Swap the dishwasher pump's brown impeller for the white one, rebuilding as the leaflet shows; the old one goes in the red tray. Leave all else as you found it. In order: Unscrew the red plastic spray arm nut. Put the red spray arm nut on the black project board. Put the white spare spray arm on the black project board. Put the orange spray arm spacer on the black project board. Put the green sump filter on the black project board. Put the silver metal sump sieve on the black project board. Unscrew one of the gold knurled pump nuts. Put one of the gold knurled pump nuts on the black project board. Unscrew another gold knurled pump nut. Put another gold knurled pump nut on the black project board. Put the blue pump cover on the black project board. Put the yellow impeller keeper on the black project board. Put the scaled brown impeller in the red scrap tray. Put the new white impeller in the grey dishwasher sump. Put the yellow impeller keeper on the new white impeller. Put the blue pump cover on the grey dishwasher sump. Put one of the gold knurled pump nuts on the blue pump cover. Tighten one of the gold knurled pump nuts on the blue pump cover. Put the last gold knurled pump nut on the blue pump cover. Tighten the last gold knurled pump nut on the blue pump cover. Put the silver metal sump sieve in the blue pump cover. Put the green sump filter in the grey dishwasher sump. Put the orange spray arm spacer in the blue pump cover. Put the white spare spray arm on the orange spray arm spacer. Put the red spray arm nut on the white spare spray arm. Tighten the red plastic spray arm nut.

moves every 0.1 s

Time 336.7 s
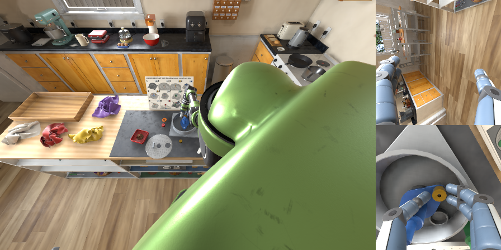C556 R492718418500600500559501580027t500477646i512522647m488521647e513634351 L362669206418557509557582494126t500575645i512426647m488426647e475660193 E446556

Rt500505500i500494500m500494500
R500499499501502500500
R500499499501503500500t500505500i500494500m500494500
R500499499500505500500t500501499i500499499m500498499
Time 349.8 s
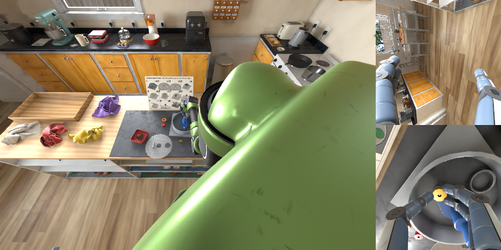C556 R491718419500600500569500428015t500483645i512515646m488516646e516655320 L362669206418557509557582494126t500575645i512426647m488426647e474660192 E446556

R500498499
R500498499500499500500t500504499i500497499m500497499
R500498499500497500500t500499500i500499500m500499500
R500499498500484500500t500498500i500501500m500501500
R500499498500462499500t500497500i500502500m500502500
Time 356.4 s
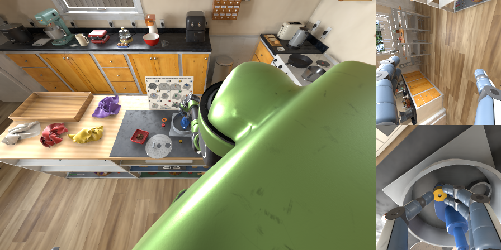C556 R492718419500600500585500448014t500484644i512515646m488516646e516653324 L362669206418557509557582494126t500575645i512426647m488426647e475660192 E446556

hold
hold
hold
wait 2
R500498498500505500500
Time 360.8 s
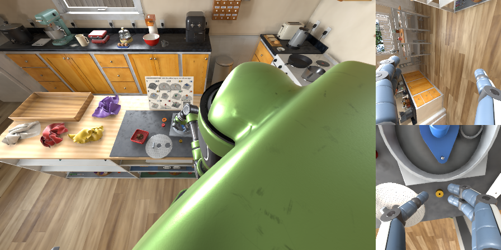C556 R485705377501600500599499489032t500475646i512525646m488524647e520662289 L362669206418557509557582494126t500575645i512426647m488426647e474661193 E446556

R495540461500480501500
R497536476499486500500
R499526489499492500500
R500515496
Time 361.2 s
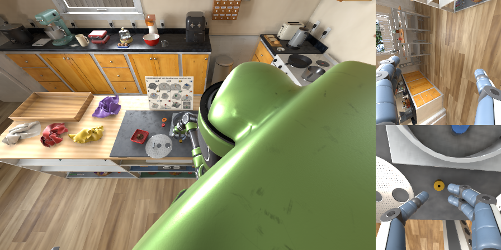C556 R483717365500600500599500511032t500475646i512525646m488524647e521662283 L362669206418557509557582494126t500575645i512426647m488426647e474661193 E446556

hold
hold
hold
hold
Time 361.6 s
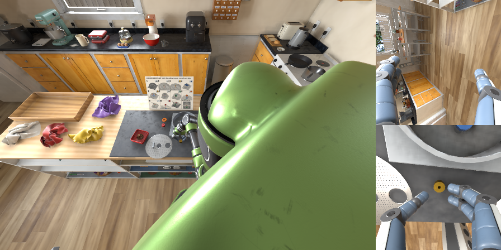C556 R483720364500600500599500513032t500475646i512525646m488524647e521662283 L362669206418557509557582494126t500575645i512426647m488426647e474661193 E446556

R501505500
R501511500
R501518500
R501520500
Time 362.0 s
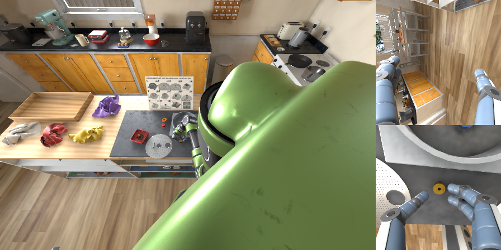C556 R483723364500600500599500513032t500475646i512525646m488524647e521662283 L362669206418557509557582494126t500575645i512426647m488426647e474661193 E446556

R501518500
R500514500
hold
hold
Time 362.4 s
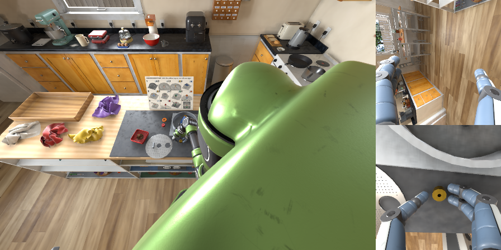C556 R483728364500600500599500513032t500475646i512525646m488524647e521662284 L362669206418557509557582494126t500575645i512426647m488426647e474661193 E446556

R501500499
hold
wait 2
Rt500504500i500496500m500496500
Rt500512500i500489500m500488500
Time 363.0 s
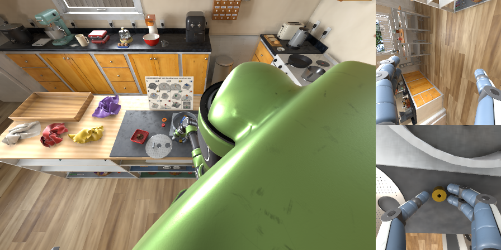C556 R483729364500600500599500513031t500475646i512524646m488524647e521662284 L362669206418557509557582494126t500575645i512426647m488426647e474661193 E446556

Rt500512500i500489500m500488500
Rt500502500i500499500m500499500
Rt500503498i500499499m500498498
Rt500507496i500496498m500495497
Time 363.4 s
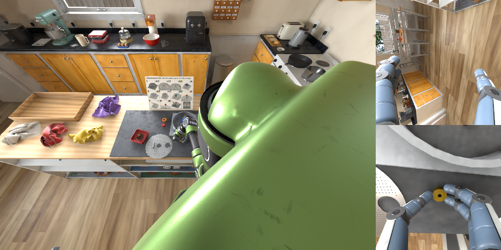C556 R483729364500600500599500513017t500483645i512518646m488517646e521662284 L362669206418557509557582494126t500575645i512426647m488426647e474661193 E446556

Rt500509496i500494498m500493497
Rt500507497i500494498
R500498499t500505498
R500492499t500504499i500495499m500495499
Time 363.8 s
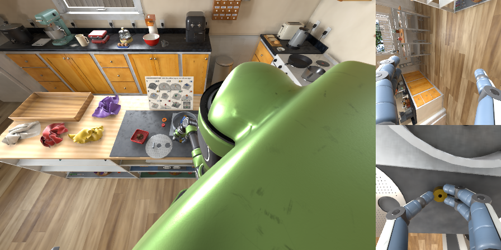C556 R483729364500600500599500513015t500484644i512517646m488517646e521662283 L362669206418557509557582494126t500575645i512426647m488426647e474661193 E446556

R501483500501498500500i500496499
R501468502501493500500
R503456506500487500500
R506452519500482500500
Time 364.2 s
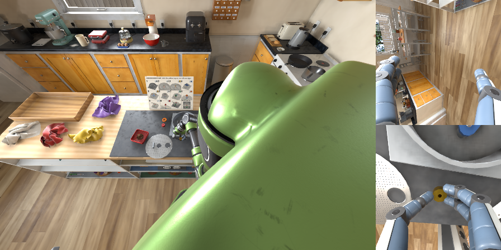C556 R483718366500600501598500521016t500484645i512517646m488516646e521662284 L362669206418557509557582494126t500575645i512426647m488426647e474661193 E446556

R510456533499479500500t500506498i500495498m500494498
R514466548500477500500t500507498
R515477556500477500500t500506498
R515488553501480500500t500507498
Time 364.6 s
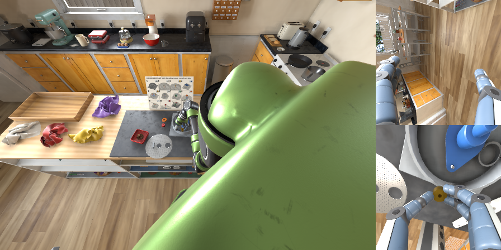C556 R488708381500600501589500545015t500484645i512517646m488516646e518661301 L362669206418557509557582494126t500575645i512426647m488426647e474660193 E446556

R512497544501483500500t500505499i500496499m500495499
R509506528501488500500
R505512514499493500500m500495498
R502511504t500505498
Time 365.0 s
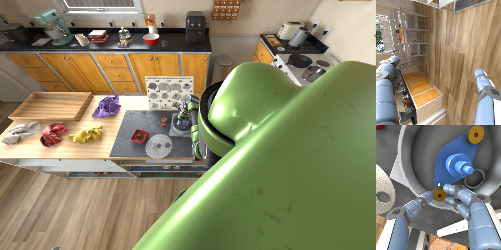C556 R490709390499600501583500556016t500484645i512517646m488516647e517657313 L362669206418557509557582494126t500575645i512426647m488426647e474660192 E446556

hold
R500501500
hold
hold
hold
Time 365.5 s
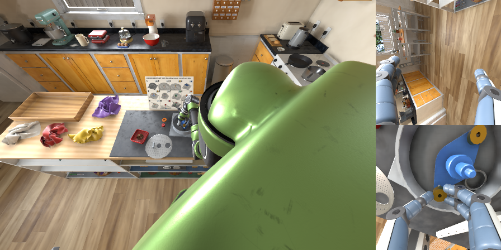C556 R490711390499600500582500557015t500484645i512517646m488516646e517657315 L362669206418557509557582494126t500575645i512426647m488426647e474660193 E446556

R500504499500500499500
R499509498
R499513498
R500513499
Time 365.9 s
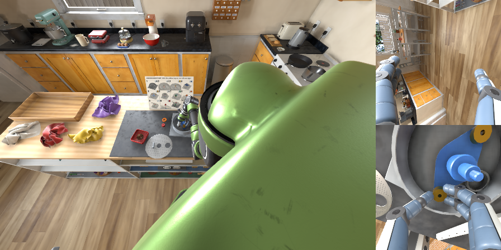C556 R490714390500600500582500557015t500484645i512517646m488516646e516657315 L362669206418557509557582494126t500575645i512426647m488426647e474660193 E446556

R500511499
R500509499
hold
hold
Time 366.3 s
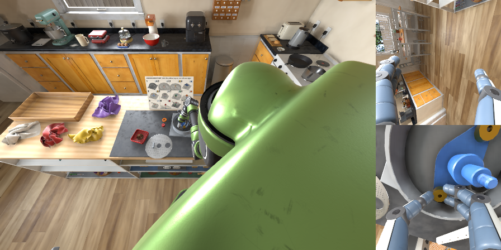C556 R490717390500600500582500557015t500484645i512517646m488517646e516657315 L362669206418557509557582494126t500575645i512426647m488426647e474660193 E446556

R500500499
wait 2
R500500500500502500500t500506498i500495498m500494498
R500499500500507500500t500507497m500493498
R500500500501524500500i500494498
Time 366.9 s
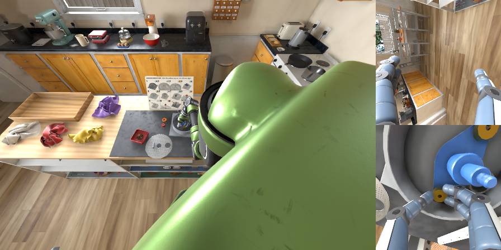C556 R490717390501600500584500555015t500484645i512516646m488516646e516657315 L362669206418557509557582494126t500575645i512426647m488426647e474661193 E446556

R500500500501542500500
R500499501501559500500
R500499501501568501500
R500499501501572501500t500506498i500496499m500494498
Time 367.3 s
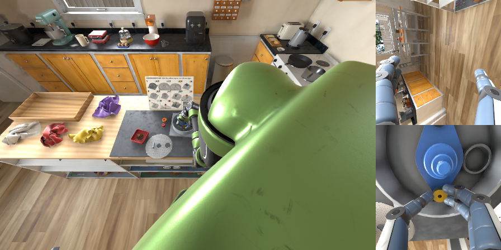C556 R490718391502600500600498502015t500484644i512516646m488516646e518660306 L362669206418557509557582494126t500575645i512426647m488426647e474661193 E446556

R500499501501573501500t500507498i500495499m500493498
R500499501501572501500
R500499501502569501500
R499499501502551501500
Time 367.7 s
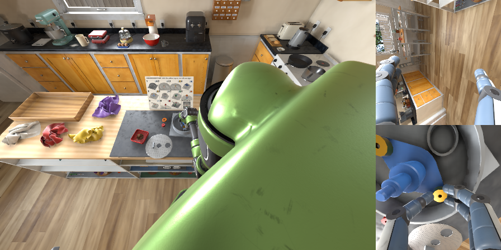C556 R490718391501600499563498422015t500484645i512516646m488516646e519662295 L362669206418557509557582494126t500575645i512426647m488426647e474661193 E446556

R499499501
R499499501502511501500
hold
hold
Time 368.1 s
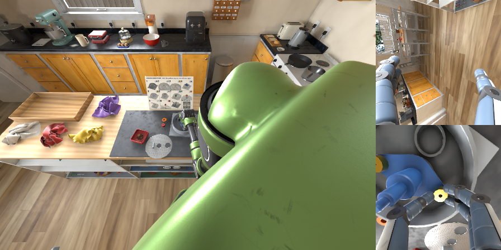C556 R490717392500600500549500413015t500485645i512517646m488517646e519662292 L362669206418557509557582494126t500575645i512426647m488426647e474661193 E446556

R499499500500500500500i500493497m500492497
hold
hold
hold
R500499499500500500500
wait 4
R500499499
hold
hold
R500499500500498500500t500504498i500495498m500494498
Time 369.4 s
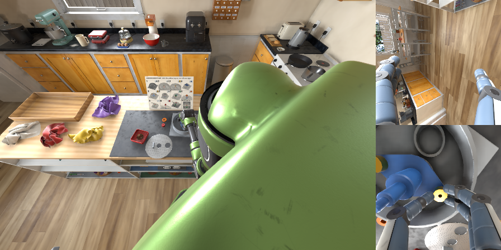C556 R490718391501600500549500413015t500485645i512517646m488517646e519662292 L362669206418557509557582494126t500575645i512426647m488426647e474661193 E446556

R499499500500493500500t500502500i500498500m500498500
R499499500500476500500t500499500i500501500m500501500
R499499499499457500500t500498500i500502500m500502500
R500500498499440500500t500497500i500503500m500503500
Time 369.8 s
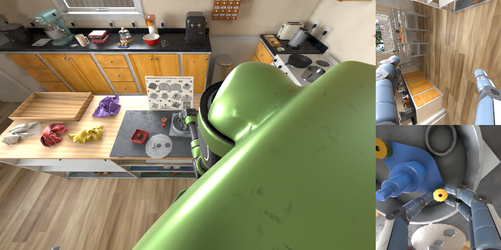C556 R490717391501600500572499431019t500483645i512519646m488518646e519662294 L362669206418557509557582494126t500575645i512426647m488426647e474661193 E446556

R500500498500431501500t500497500m500503500
R500499499500427501500
R500498498500426502500t500497500
R501498498499426501500t500497500m500501500
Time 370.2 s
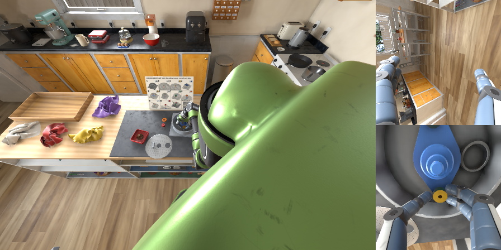C556 R490718391502600501600498505024t500479645i512521646m488521646e518660304 L362669206418557509557582494126t500575645i512426647m488426647e474660193 E446556

R501498497499429501500
R501498498498449501500i500501500
R500498498498471501500
hold
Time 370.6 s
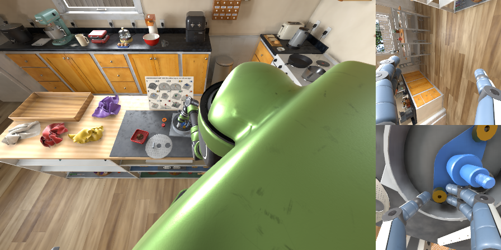C556 R490717390500600500583500556027t500478645i512522646m488521647e517657314 L362669206418557509557582494126t500575645i512426647m488426647e475660192 E446556

hold
R501499498
hold
R501500499500501500500t500504500i500496500m500495500
R501500499500502500500
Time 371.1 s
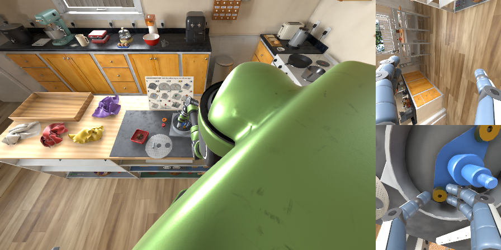C556 R490717390500600500582500557025t500478645i512521646m488521647e516657315 L362669206418557509557582494126t500575645i512426647m488426647e474660193 E446556

R501499499500503500500t500504500i500496500m500495500
R501499499500504500500t500504500i500496500m500495500
R500499499500506500500t500504500i500496500m500501500
R500499499500507500500t500501500i500499500m500498499
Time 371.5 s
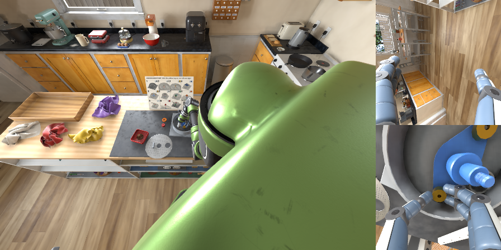C556 R490717390500600500584500554018t500482645i512517646m488517647e517657314 L362669206418557509557582494126t500575645i512426647m488426647e474660193 E446556

R500499499501516500500t500503498i500498499m500496498
R500499499501529500500t500505498i500496499m500493498
R500499500501545500500i500496498
R500499500500559500500t500506498
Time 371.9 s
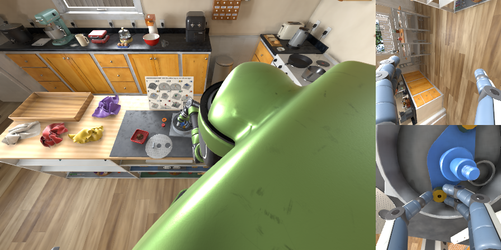C556 R490718390501600500594499535016t500483645i512516646m488516646e518659310 L362669206418557509557582494126t500575645i512426647m488426647e474660193 E446556

R500499500500568500500
R500499500501572500500i500497499
R500499500501572500500
R500499501502572501500t500507498i500496499m500493498
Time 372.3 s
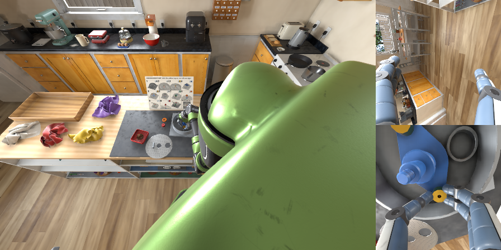C556 R490718391501600499588498452016t500483645i512516646m488516646e519661298 L362669206418557509557582494126t500575645i512426647m488426647e474661193 E446556

R500499501502561501500t500509497i500494498
R499498501503539501500m500492497
Rt500508497
R500498500501506500500
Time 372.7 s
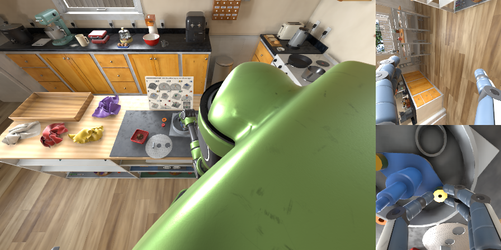C556 R490718392500600500552500415015t500484645i512516646m488516647e519662292 L362669206418557509557582494126t500575645i512426647m488426647e474661193 E446556

hold
hold
R500499500500498500500t500505498i500495498m500493498
R500499499500493500500t500502499i500498499m500497499
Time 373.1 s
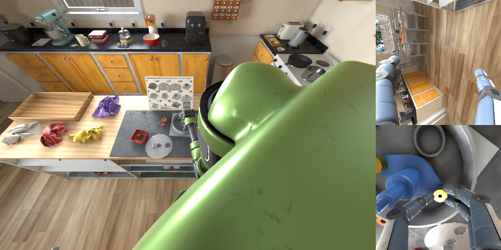C556 R490718391500600500550500413015t500484645i512516646m488517647e519662292 L362669206418557509557582494126t500575645i512426647m488426647e474661193 E446556

R500499499500476499500t500499500i500501500m500501500
R499499498500457499500t500498500i500502500m500502500
R500499498500440500500t500497500i500503500m500503500
R500499498500431501500t500497500i500503500m500504500
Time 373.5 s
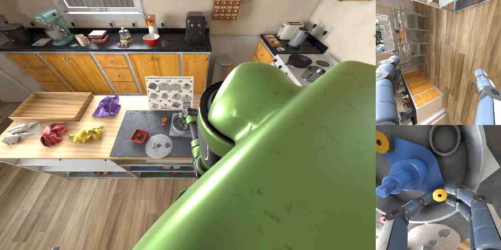C556 R490718391501600500572499431019t500482645i512519646m488518647e519662295 L362669206418557509557582494126t500575645i512426647m488426647e474661193 E446556

R500499499500427501500i500502500m500503500
R500499498500426501500t500498500
R501499498499425501500t500498500
R501498498498429501500i500501500
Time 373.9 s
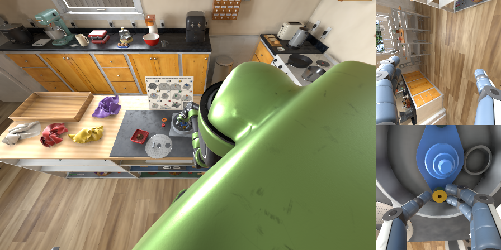C556 R490718391501600501599498515025t500479645i512521646m488521647e518660307 L362669206418557509557582494126t500575645i512426647m488426647e474661193 E446556

R501498498498449501500t500498501
R500498498498471501500
hold
hold
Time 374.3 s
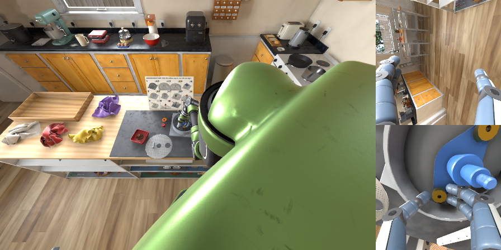C556 R490718390500600500582500557028t500477646i512522646m488522647e517657315 L362669206418557509557582494126t500575645i512426647m488426647e475660192 E446556

hold
hold
R500499499500501500500t500506500i500496500m500495500
R500499499501502500500
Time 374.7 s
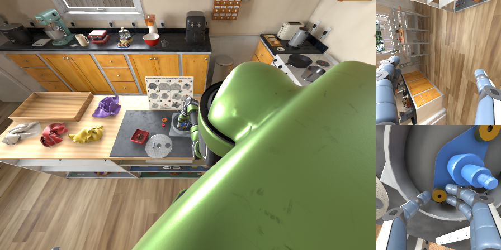C556 R490718390500600500582500557023t500479646i512520646m488519647e516657315 L362669206418557509557582494126t500575645i512426647m488426647e474660193 E446556

R501499499501504500500t500506500i500496500m500495500
R501499499500505500500t500505500i500496501m500495500
R501499499500507500500t500501500i500496501m500499500
R500499499500510500500t500503499i500499500m500498499
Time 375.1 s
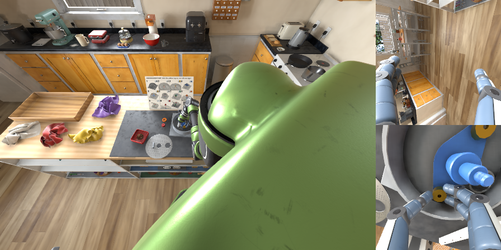C556 R490717390500600500586500552017t500482646i512517647m488517647e517657314 L362669206418557509557582494126t500575645i512426647m488426647e475660193 E446556

R500500499500523500500t500507497i500497498m500495498
R500500499500537500500t500509497i500496498m500494498
R500499500500553500500t500508497i500496498
R500499500501564500500t500508497i500495498m500493498
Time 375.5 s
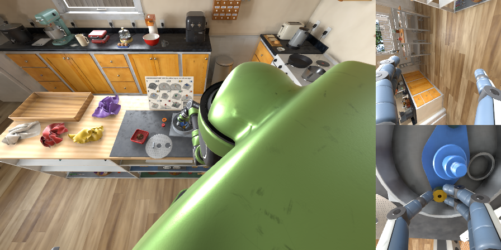C556 R490718391501600499599499511015t500484646i512516646m488516647e518659309 L362669206418557509557582494126t500575645i512426647m488426647e475660193 E446556

R500499501501570500500t500509497
R500499501501572500500t500510496i500494498m500492497
R500499501501572500500
R500498501502569500500t500510496
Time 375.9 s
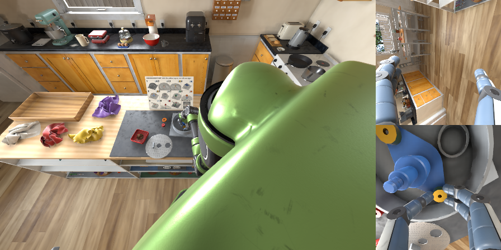C556 R490718391501600498576498435015t500484645i512516646m488516647e519662297 L362669206418557509557582494126t500575645i512426647m488426647e475660193 E446556

R500498501503551501500
R500498500503529501500
R500498500
hold
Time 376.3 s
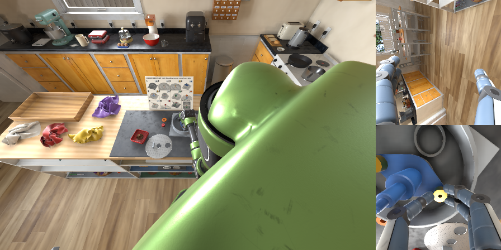C556 R490718391500600500550500413015t500485645i512517646m488517647e519662292 L362669206418557509557582494126t500575645i512426647m488426647e474660193 E446556

Rt500508498
Rt500507498i500494498m500493498
R500498500500499500500t500504499i500497499m500496499
R500498500500497500500t500500499i500499500m500499500
R500499499500487500500t500499500i500501500m500501500
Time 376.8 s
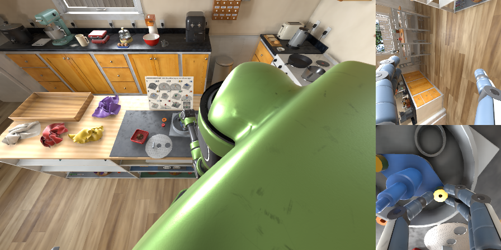C556 R490718392500600500550500413016t500484645i512518647m488518647e519662292 L362669206418557509557582494126t500575645i512426647m488426647e474661193 E446556

R500499498500469499500t500497500i500502500m500502500
R500500498500450499500t500496500i500503500m500503500
R500500498500437500500t500496500i500503500m500504500
R500499498500430501500i500502500
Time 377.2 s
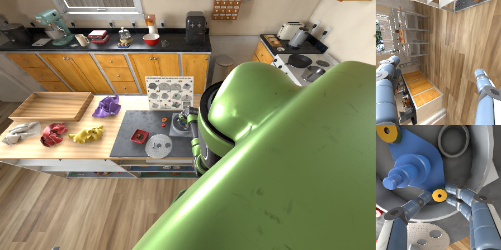C556 R490718391502600500588499453024t500480645i512521647m488521647e519662296 L362669206418557509557582494126t500575645i512426647m488426647e474661193 E446556

R500498498500427501500t500498500
R501498498499426501500t500498500
R501499498499425501500
R501498498498436501500
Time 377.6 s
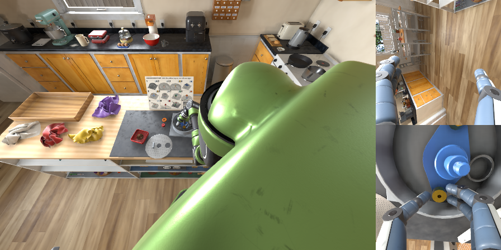C556 R490718391501600501594499533027t500478645i512522647m488522647e518659308 L362669206418557509557582494126t500575645i512426647m488426647e474660193 E446556

R501498498498458501500t500499500
hold
R501499498
hold
